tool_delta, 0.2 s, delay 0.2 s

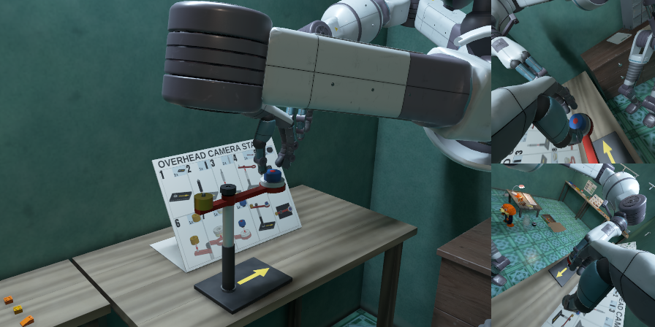R 149 283 1179, -1 100 0, -43 0 -90, 60, tips 21 18 153, 34 98 155, 9 98 154. L 68 332 1037, 0 100 0, -71 0 -70, 48, tips 21 -24 153, 34 -92 154, 9 -92 154. Camera 627, 0 31 95, 100 -1 0

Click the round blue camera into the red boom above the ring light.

R500500500500500500501t500500500i500500500m500500500 L500501515500500500501t500499500i500501500m500500500
